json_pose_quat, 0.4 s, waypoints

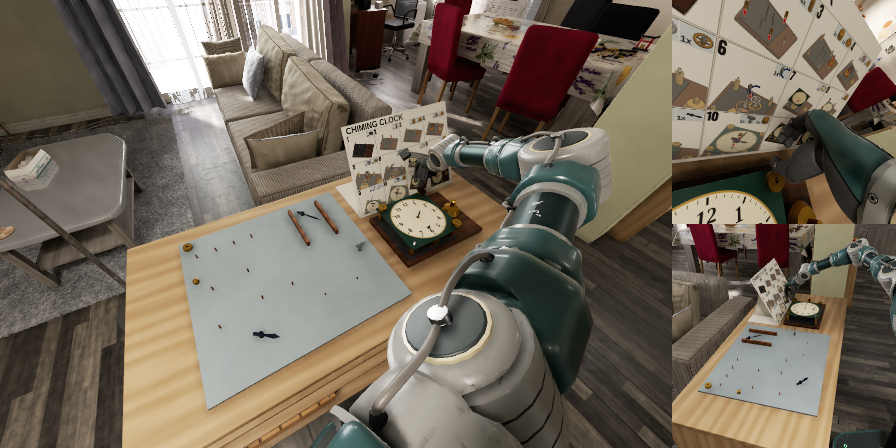R 356 -782 87, 2 -3 -100, 57 -82 4, 24, tips 19 30 124, 24 69 126, 6 69 125, -10 40 66, -22 39 59. Base. Head -49 47. Camera 105 -66 646, 45 -51 -74, -75 -66 0
{"arm": {"position": [0.356, -0.782, 0.087], "rotation": [0.018, 0.954, 0.299, 0.005], "gripper": 0.024, "thumb": [0.019, 0.030, 0.124], "index": [0.024, 0.069, 0.126], "middle": [0.006, 0.069, 0.125], "ring": [-0.010, 0.040, 0.066], "little": [-0.022, 0.039, 0.059]}, "base": [0.000, 0.000, 0.000], "head": [-0.849, 0.822]}

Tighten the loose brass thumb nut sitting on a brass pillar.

{"arm": {"position": [0.330, -0.778, 0.087], "rotation": [0.020, 0.954, 0.300, 0.003], "gripper": 0.028, "thumb": [0.012, 0.026, 0.124], "index": [0.024, 0.069, 0.125], "ring": [-0.010, 0.040, 0.065], "little": [-0.021, 0.039, 0.059]}, "base": [0.000, 0.000, -0.002], "head": [-0.847, 0.822]}
